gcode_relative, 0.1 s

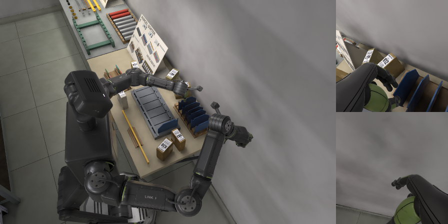R 603 -116 375, 0 0 -100, 100 0 0, 96, tips 15 -12 123, 23 106 124, 6 106 125, -10 40 66, -21 39 60. L 515 337 152, 11 -5 -99, -23 -97 3, 16, tips 15 -31 124, 24 -63 126, 6 -62 125, -10 -41 66, -21 -39 59. Base. Camera 201 -584 1326, 13 58 -81, 98 -21 1

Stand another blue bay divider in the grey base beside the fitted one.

T1 G91 G1 X0.2 Y-0.3 Z-0.1
T2 G91 G1 X5.3 Y6.0 Z0.1 A0.0 B0.2 C6.5 S16.9
